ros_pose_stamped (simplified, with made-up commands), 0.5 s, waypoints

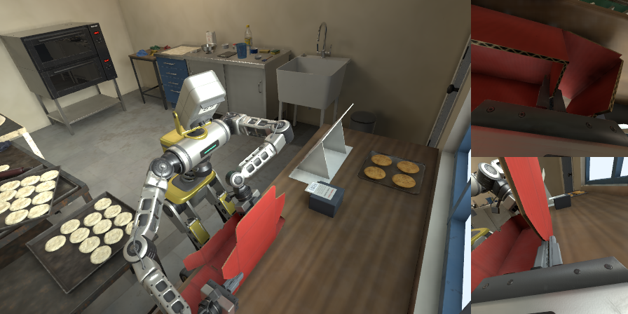R 471 -306 70, -1 99 -13, 100 1 0, 3. L 396 -63 47, 49 2 -87, 0 100 3, 3. Base. Camera 798 -638 865, -53 62 -57, 79 60 -9
right_pose: {position: {x: 0.4713, y: -0.3057, z: 0.0700}, orientation: {x: -0.530, y: -0.533, z: -0.463, w: 0.470}}
right_gripper: {position: 0.0027}
left_pose: {position: {x: 0.3961, y: -0.0627, z: 0.0475}, orientation: {x: 0.003, y: 0.967, z: 0.013, w: 0.256}}
left_gripper: {position: 0.0034}
base: {forward: 0.0000, left: 0.0000, turn_left: 0.000}

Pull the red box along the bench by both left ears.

right_pose: {position: {x: 0.4714, y: -0.3058, z: 0.0681}, orientation: {x: -0.528, y: -0.534, z: -0.464, w: 0.469}}
right_gripper: {position: 0.0000}
left_pose: {position: {x: 0.3989, y: -0.0631, z: 0.0375}, orientation: {x: 0.004, y: 0.967, z: 0.012, w: 0.256}}
left_gripper: {position: 0.0004}
base: {forward: -0.0001, left: 0.0000, turn_left: 0.000}
